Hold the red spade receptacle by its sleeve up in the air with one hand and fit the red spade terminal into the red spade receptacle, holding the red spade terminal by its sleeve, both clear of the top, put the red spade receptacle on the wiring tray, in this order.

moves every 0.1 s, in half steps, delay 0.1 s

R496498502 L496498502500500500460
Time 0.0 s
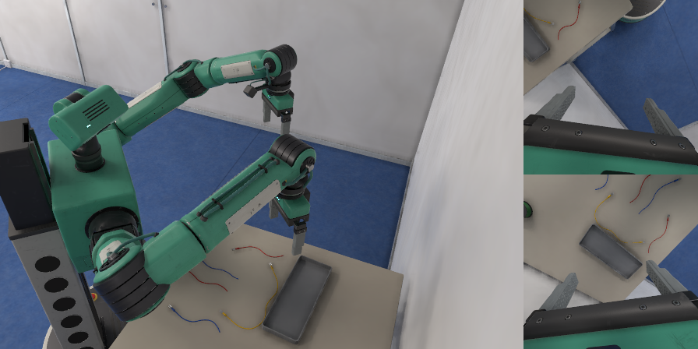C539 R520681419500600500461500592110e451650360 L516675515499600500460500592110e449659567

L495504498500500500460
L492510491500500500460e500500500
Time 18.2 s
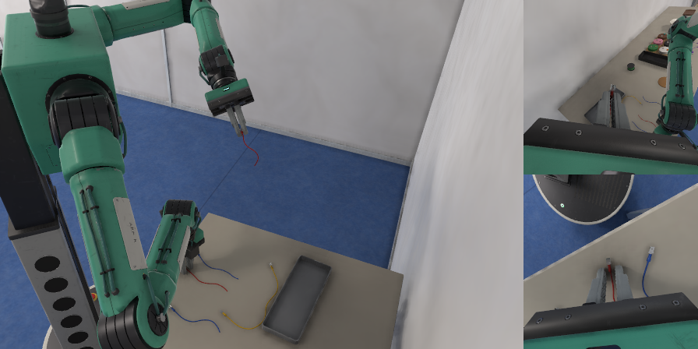C539 R455748445500600500564500577015e450674355 L494646467533546418407532480005e450612601

hold
hold
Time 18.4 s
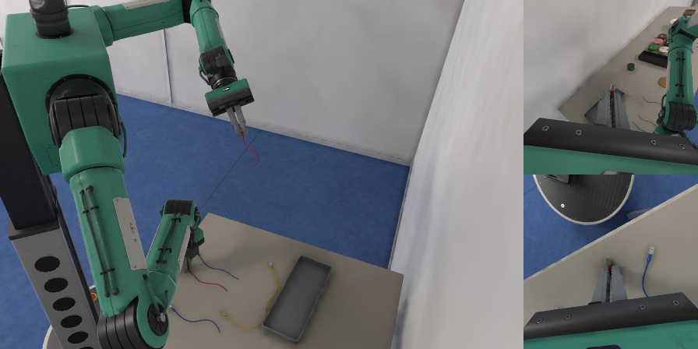C539 R455748445499600500564501577005e450674355 L494646467533546418407532480005e449612601

R498498501
R498494501
R501480502
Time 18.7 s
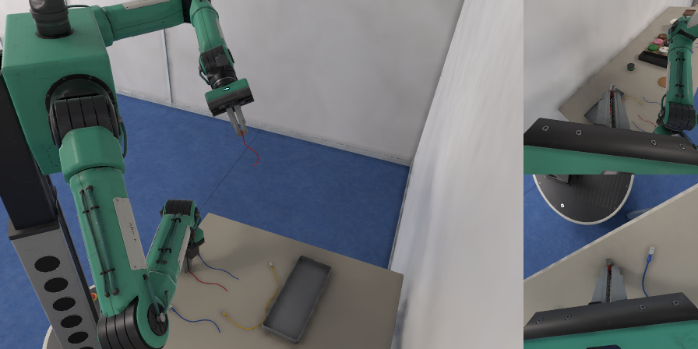C539 R455748445500600500564501577005e450674355 L494646467533546418407532480005e449612601

R505462502 L496498502496500502500
R515446504499498498500 L496498502494498502500
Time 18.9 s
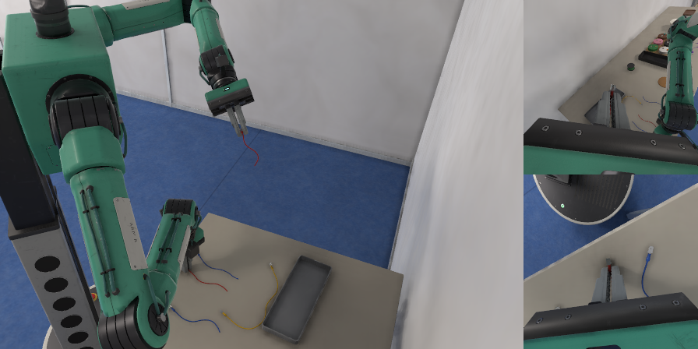C539 R455746445499600500564500577005e450674355 L494646467533546418407532480005e449612601

R525430509 L496498502491496504500e497518508
R535420511503494501500 L497498503487496505500
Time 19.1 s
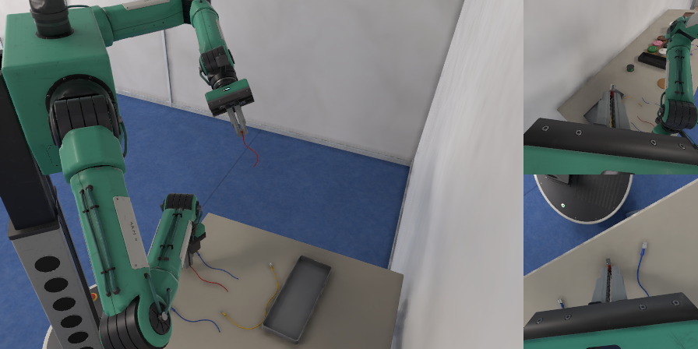C539 R457741446500600500563500577005e452672354 L494646467533545417407530479005e449614602

R548416515505490502500 L497498503483496507500
R557418517510484502500 L497498503480496509500
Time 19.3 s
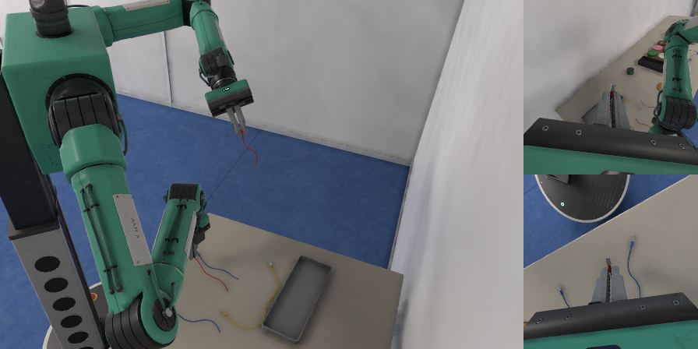C539 R460735446500600500563500578005e455669354 L494646467534543416407528477005e449616603

R564418518514476503500 L497496503476494510500
R562422519517470504500 L497496503477492512500
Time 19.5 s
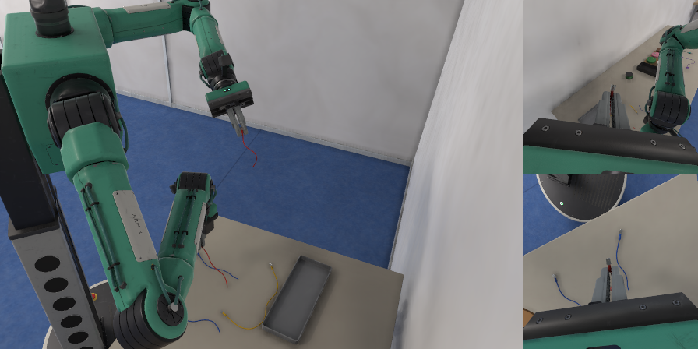C539 R465726448499600503559498580005e460666354 L494646467534539414406524474005e448621604

R558424519519468503500 L495496504477494512500
R549424518520466502500 L495496504476494510500
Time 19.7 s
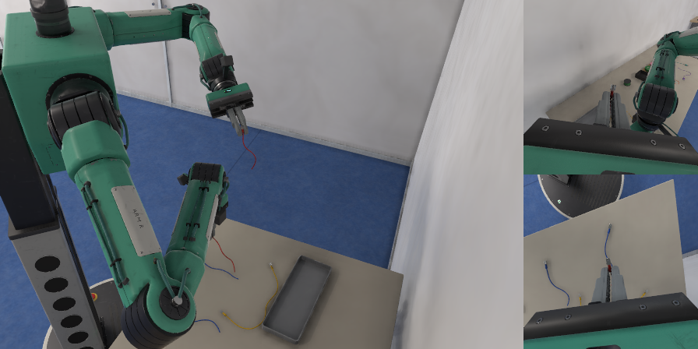C539 R474716450497599509549493587005e463660353 L494646467535531412406516469005e446629605

R538424518522466500500 L495496504476494510500
R529426518521468498500 L497496503475496513500
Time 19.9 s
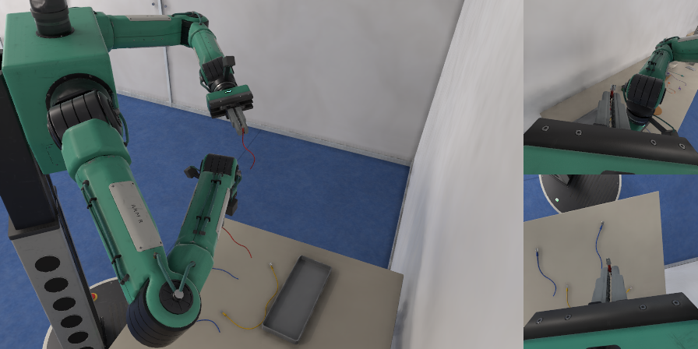C539 R480708452494598516538487592005e466655352 L494645468535525410406509466005e445636606

R523428518521468498500 L498496505475496513500
R523428518522468500500 L498496505476496510500
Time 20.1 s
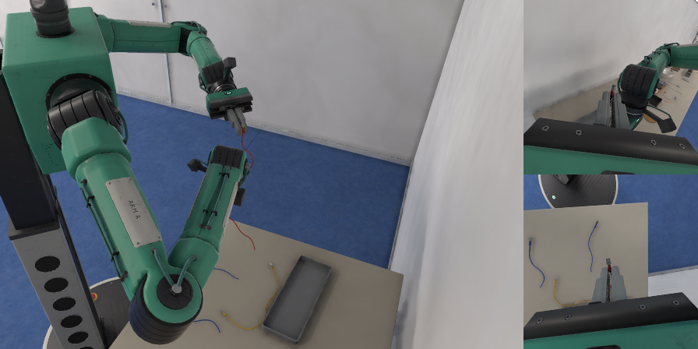C539 R483700454492597523527480594005e467650351 L494645468536519409407502464005e443643606

R523428518522468500500 L496496506476498510500
R522428517521468498500 L496496506477500512500
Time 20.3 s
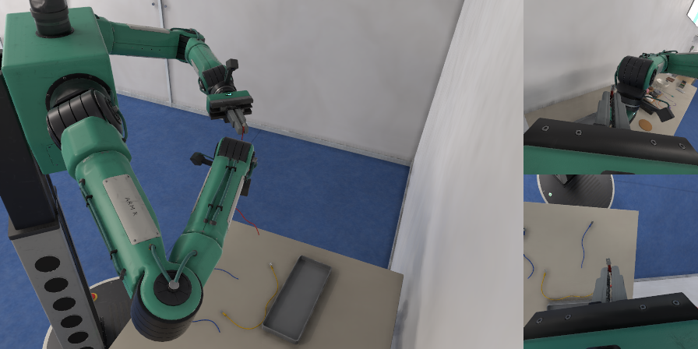C539 R486692456490595530515472595005e468647350 L494645468537512408407494462005e440650605

R522428517522468495500 L495496504475500513500
R520428517524470494500 L495496504475500513500
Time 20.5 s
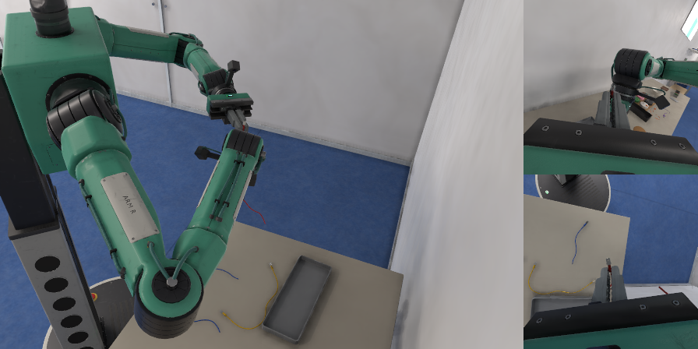C539 R489685457486593535504465593005e469645350 L494645469536506407408487463005e439654606

R520426517525470492500 L495496504475500513500
R522426517524472490500 L498494505477500512500
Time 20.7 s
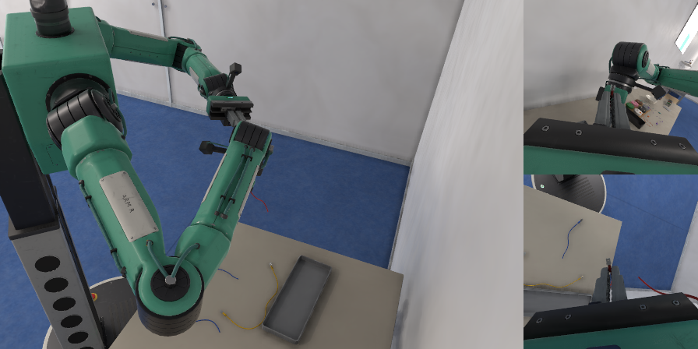C539 R492677459484590542493457590005e469644350 L494644469536500407409479465005e437658605

R523426518524472490500 L498496505477500512500
R523426518525472492500 L496496506477502512500
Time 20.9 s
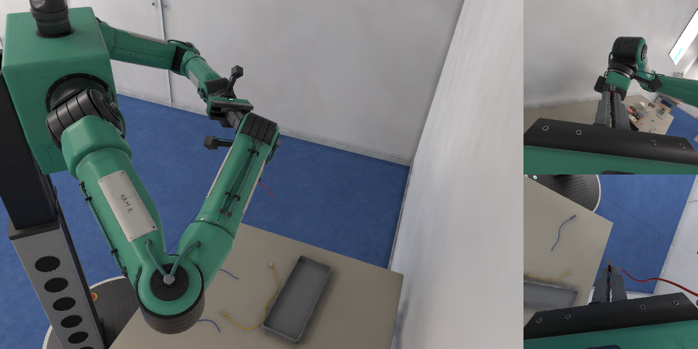C539 R494670461483586548482450584005e470643351 L494644470537493407410472467005e435660605

R522426517525472492500 L493496505474504511500e502492506
R520426517526472489500 L495494504476504510500e506488504
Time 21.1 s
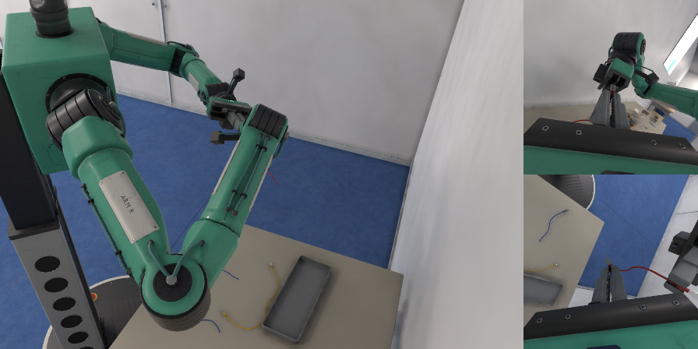C539 R497662463480582553471443577005e472644352 L494644470537487408411465470005e435661605

R520424517527474486500 L495496504477504512500
R522424517527476486500 L496496506477506512500
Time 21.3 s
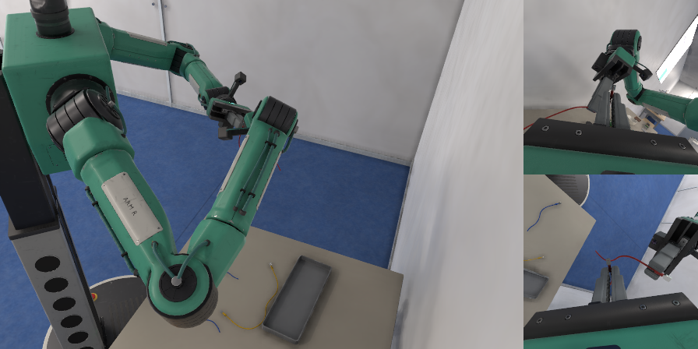C539 R500654464477578559462438568005e475646355 L494644471536480409413459475005e435661605

R522426517526476485500 L494496507477506512500
R523426518526476485500 L495494504476506510500
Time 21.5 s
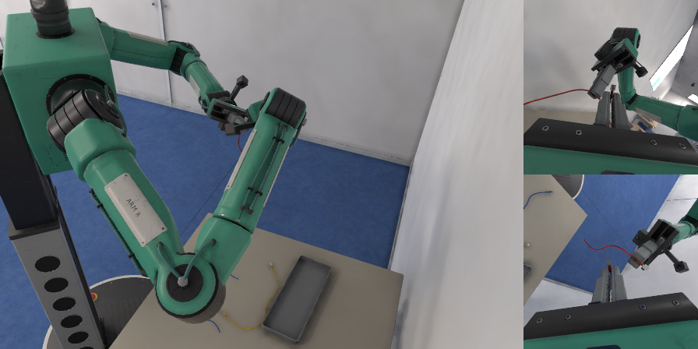C539 R502646466476573564453434558005e477648357 L494643471535474410414453480005e436659606

R523424518528478484500 L498492501476506510500
R520426517528478484500 L503488497479506511500
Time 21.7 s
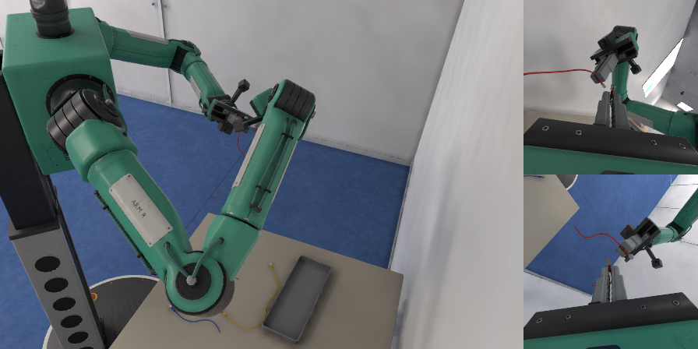C539 R505639467474568568444432547005e481650361 L494643472535468412416448486005e436659605

R518432516528478484500 L505484491481506510500
R510446518526480485500 L506480489480506509500
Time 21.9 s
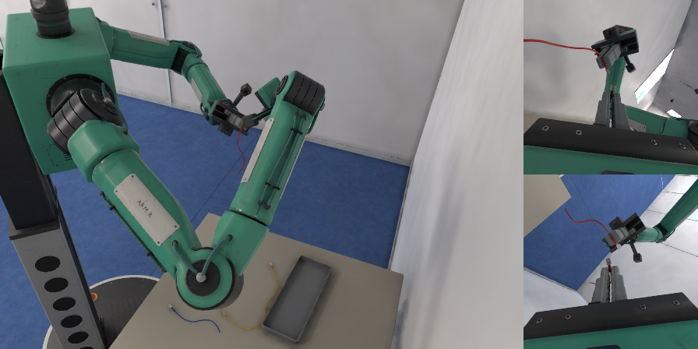C539 R508631469472563573437431535005e484652365 L494642471534463414418443492005e437659604

R499470522524484485500 L507478486483504507500
R487490525521486487500 L508478483487504505500
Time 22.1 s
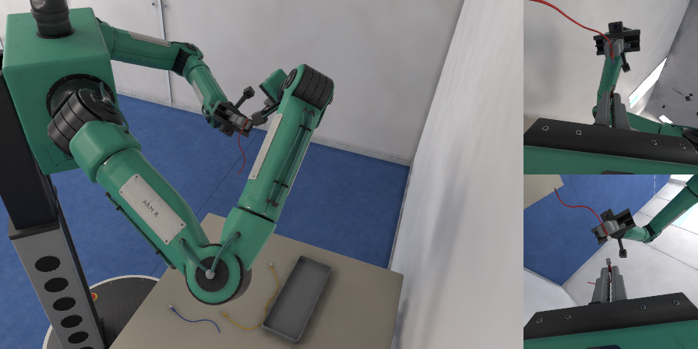C539 R510625471470557576431432523005e487653370 L495640470534458416420440498005e439660602

R478508525517488488500 L509480485489504505500
R476518521513492490500 L506484489493502503500
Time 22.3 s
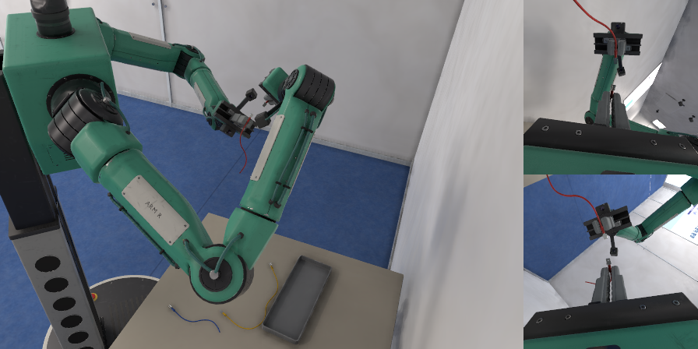C539 R509624473468552579426434514005e488656372 L497638468533454418421438502005e440660599

R481516517508496494500 L503488492494500502500
R487508510506498498500 L498492496
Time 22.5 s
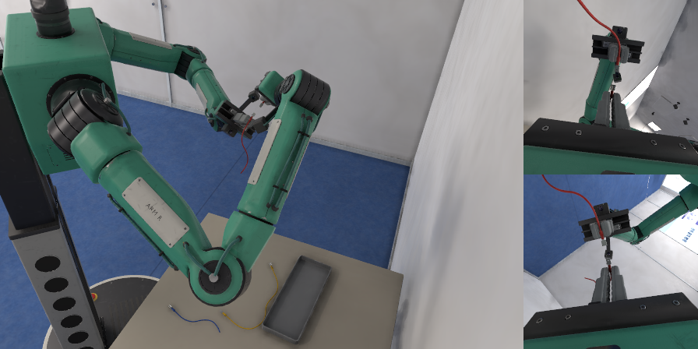C539 R507626475467550580424436510005e486659373 L498637467533453418422438505005e442660597

R492502506502498499500 L497496499498502501500
hold
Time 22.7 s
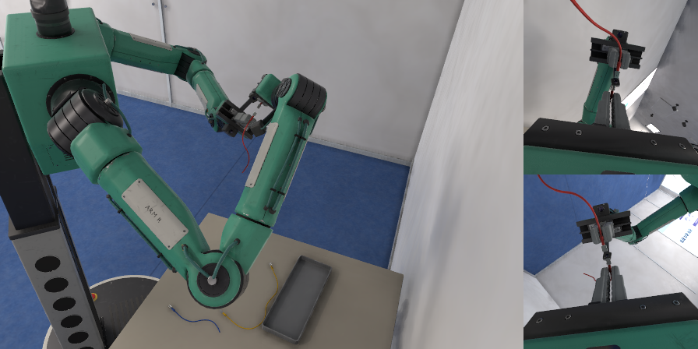C539 R506627477467548581423437507005e486661373 L498636466534452419423437506005e442661596

hold
L496498502
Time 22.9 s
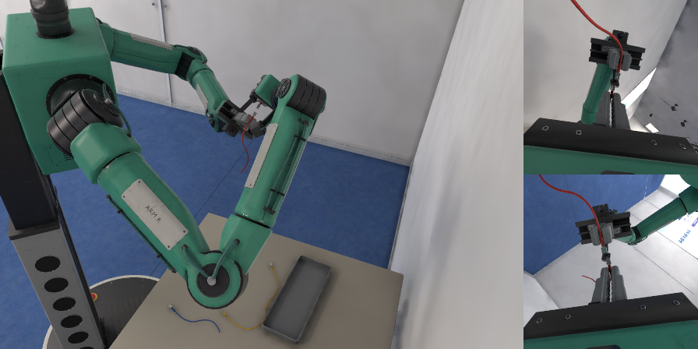C539 R505627477467548581423437506005e486661373 L498636466533451419423437507005e442660596

hold
hold
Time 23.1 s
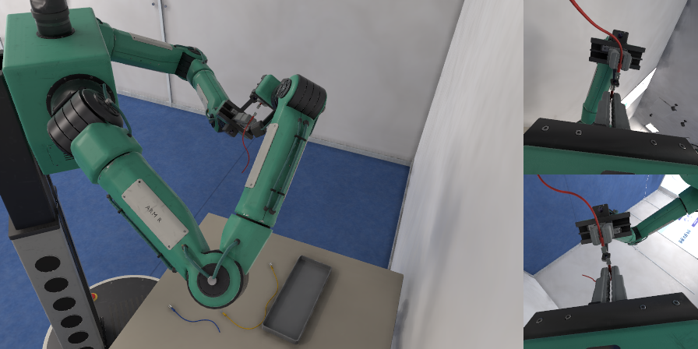C539 R506627477467548581423437506005e486661373 L498636466533451419423437506005e442660596

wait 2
R497502497
R496504495
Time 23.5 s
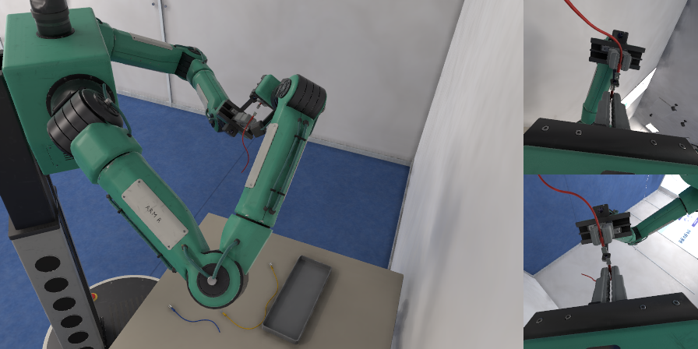C539 R506627477467548581423437506005e486661373 L498636466533451419423437506005e442660596

R495504493
R493502494
